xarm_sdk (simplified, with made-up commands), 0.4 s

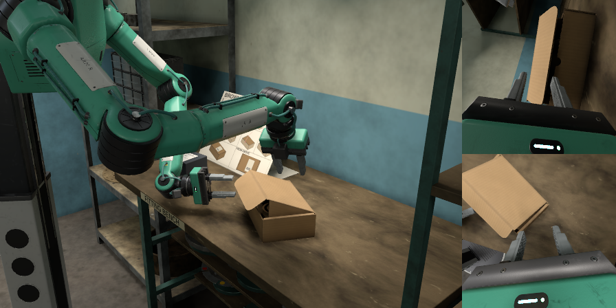R 653 -215 239, 27 34 -90, 87 -48 8, 50. L 509 -15 107, 94 -33 9, 10 1 -99, 45. Base. Camera 429 -1245 669, 6 94 -35, 100 -7 -1
right.set_servo_cartesian([653.1, -214.6, 239.3, 174.8, -25.0, 63.6])
right.set_gripper_position(385)
left.set_servo_cartesian([509.1, -14.9, 106.6, -84.9, 2.6, -109.0])
left.set_gripper_position(347)
base.move(0.0, 0.0, 0.0)

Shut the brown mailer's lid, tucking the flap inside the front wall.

right.set_servo_cartesian([644.4, -209.6, 183.6, 177.1, -24.5, 77.1])
right.set_gripper_position(308)
left.set_servo_cartesian([532.8, -22.2, 120.1, -85.1, 2.7, -109.0])
base.move(0.0, -0.1, 0.0)
